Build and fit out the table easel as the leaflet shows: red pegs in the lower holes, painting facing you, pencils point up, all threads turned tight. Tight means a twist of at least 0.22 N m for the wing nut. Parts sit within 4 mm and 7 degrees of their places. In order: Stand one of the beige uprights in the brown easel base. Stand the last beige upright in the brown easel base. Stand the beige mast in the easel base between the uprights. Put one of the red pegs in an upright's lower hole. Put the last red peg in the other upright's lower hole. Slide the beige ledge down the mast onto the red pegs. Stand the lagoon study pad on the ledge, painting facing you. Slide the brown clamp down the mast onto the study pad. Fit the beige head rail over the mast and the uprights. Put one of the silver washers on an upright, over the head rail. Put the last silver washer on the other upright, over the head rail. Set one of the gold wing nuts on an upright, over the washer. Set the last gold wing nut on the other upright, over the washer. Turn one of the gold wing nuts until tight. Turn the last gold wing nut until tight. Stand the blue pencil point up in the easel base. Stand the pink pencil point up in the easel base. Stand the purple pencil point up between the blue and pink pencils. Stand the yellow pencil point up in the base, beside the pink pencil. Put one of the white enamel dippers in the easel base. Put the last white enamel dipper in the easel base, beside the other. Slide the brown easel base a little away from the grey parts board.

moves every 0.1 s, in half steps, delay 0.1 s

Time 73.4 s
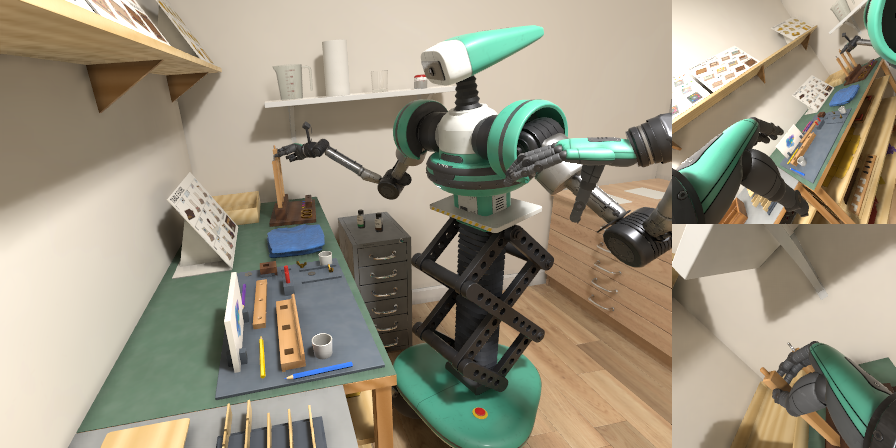C520 R432567675404527497496495600012t516534624i523562625m506561625r490542557l480538554e549596624 L584549407457587524576550457096t515512623i521394624m504394625r487393622l472396602e646582429

R500512500
R502512499
R502512499
R500510500
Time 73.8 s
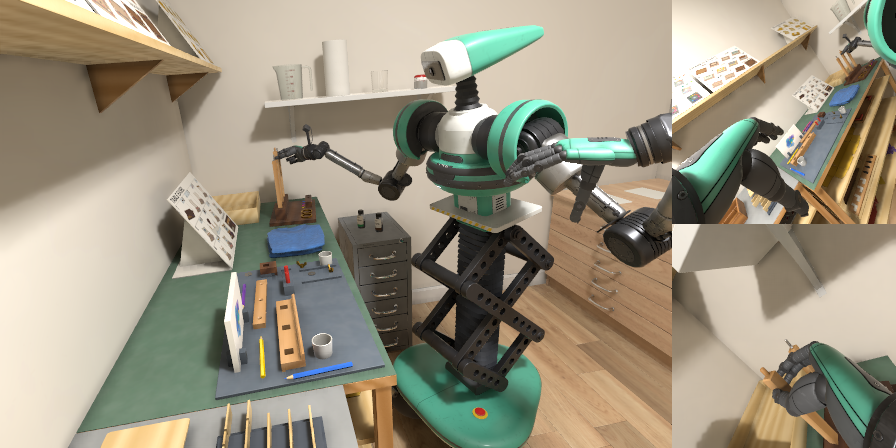C520 R432570675404527498496495600012t516534624i523562625m506561625r490542557l480538554e550597623 L584549407457587524576550457096t515512623i521394624m504394625r487393622l472396602e646582429

R501510502
R501510502
R500512500
R500512500e506502501
